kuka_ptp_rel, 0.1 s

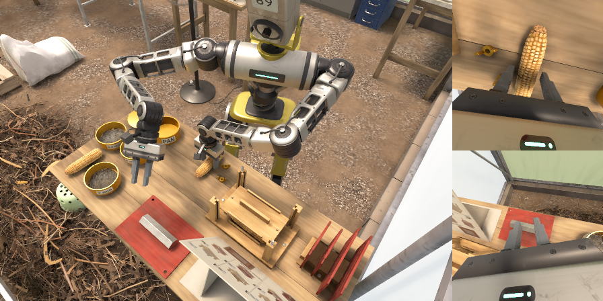R joints 62 70 -58 121 -129 69 51, 512 -300 247, 71 0 -71, 1 -100 0, 25. L joints 77 -21 -111 84 -101 73 84, 244 -167 34, 0 0 -100, -42 -91 0, 54. Torso joints 442. Base. Camera 916 61 1012, -60 -14 -79, -25 97 1

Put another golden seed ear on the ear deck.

L: GRIP(34.0)
